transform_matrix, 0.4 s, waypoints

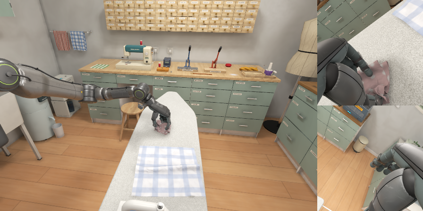R 709 44 1567, 0 0 -100, 100 0 0, 114, tips 18 -13 147, 25 124 148, 5 125 149, -15 125 145, -33 123 122. L 604 598 898, 0 0 -100, -100 -3 0, 25, tips 18 -25 148, 18 -85 149, 8 -52 88, -12 -48 79, -26 -46 71. Camera 686 -169 1469, -11 87 -48, 99 14 1
right matrix: -0.001 1.000 -0.002 0.709 1.000 0.001 -0.002 0.044 -0.002 -0.002 -1.000 1.567; gripper: 0.114; thumb: 0.018 -0.013 0.147; index: 0.025 0.124 0.148; middle: 0.005 0.125 0.149; ring: -0.015 0.125 0.145; little: -0.033 0.123 0.122
left matrix: 0.031 -1.000 0.001 0.604 -1.000 -0.031 -0.001 0.598 0.001 -0.001 -1.000 0.898; gripper: 0.025; thumb: 0.018 -0.025 0.148; index: 0.018 -0.085 0.149; middle: 0.008 -0.052 0.088; ring: -0.012 -0.048 0.079; little: -0.026 -0.046 0.071

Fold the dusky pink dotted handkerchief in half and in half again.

right matrix: 0.000 1.000 -0.003 0.709 1.000 0.000 -0.003 0.044 -0.003 -0.003 -1.000 1.567
left matrix: 0.042 -0.999 0.009 0.612 -0.999 -0.042 -0.001 0.599 0.002 -0.009 -1.000 0.895; gripper: 0.048; thumb: 0.018 -0.010 0.148; index: 0.018 -0.102 0.149; ring: -0.012 -0.048 0.078; little: -0.025 -0.046 0.071
